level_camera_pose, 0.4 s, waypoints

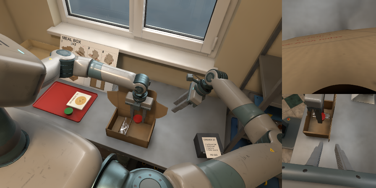R 213 748 613, -47 87 13, 31 3 95, 40. L 28 854 608, 0 100 -1, 95 0 -31, 50. Base. Camera 968, 4 73 68, 100 -5 0
R553687403453587513531503595040 L507713402500600499595500469050 B500500500

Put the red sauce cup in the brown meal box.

L510723402500600500595500470047
